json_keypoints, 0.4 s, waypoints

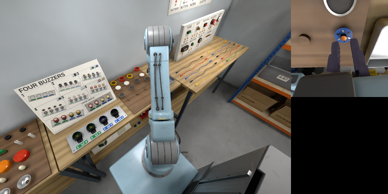R 486 -345 853, 0 1 -100, 17 -99 -1, 18. Base. Camera -2 135 1467, 49 -41 -77, -65 -76 0
{"arm": {"points": [485.8, -345.6, 973.1, 482.5, -326.0, 853.2, 489.1, -363.9, 853.0]}, "base": [0.0, 0.0, 0.000]}

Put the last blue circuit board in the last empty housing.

{"arm": {"points": [486.2, -347.3, 953.3, 482.8, -327.6, 833.5, 489.3, -365.5, 833.2]}, "base": [-0.1, 0.3, 0.000]}
